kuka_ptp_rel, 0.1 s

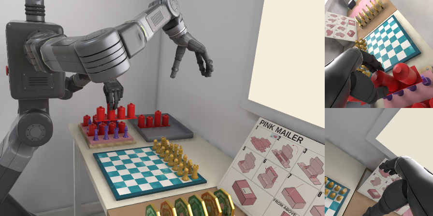R joints 110 76 -84 116 -100 80 -139, 433 -344 412, 5 0 -100, 100 0 5, 96, tips 15 -12 123, 21 106 124, 4 106 125, -13 107 122, -28 104 102. L joints 21 33 -26 132 67 -90 -26, 294 87 181, 5 -4 -100, -10 99 -5, 27, tips 15 -25 124, 23 -67 125, 6 -67 125, -10 -41 57, -21 -41 52. Torso joints 374. Base. Camera -52 -1155 565, 42 86 -28, 91 -42 7

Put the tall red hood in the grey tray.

L: PTP_REL {A1 2.12, A2 -1.04, A3 -0.48, A4 -5.03, A5 0.20, A6 0.55, A7 -2.94}
L: GRIP(12.5)
